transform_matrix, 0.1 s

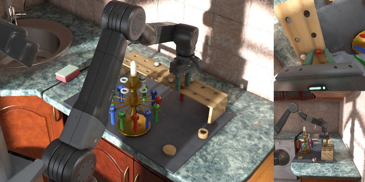R 659 -157 110, 0 0 -100, -86 51 0, 38. Base. Camera -538 -454 996, 74 30 -60, 38 -92 0
matrix: -0.506 -0.862 0.001 0.659 -0.862 0.506 -0.002 -0.157 0.001 -0.002 -1.000 0.110; gripper: 0.038
base: 0.000 0.000 0.000

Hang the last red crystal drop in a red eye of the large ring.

matrix: -0.506 -0.863 0.001 0.659 -0.863 0.506 -0.002 -0.157 0.001 -0.002 -1.000 0.110; gripper: 0.000
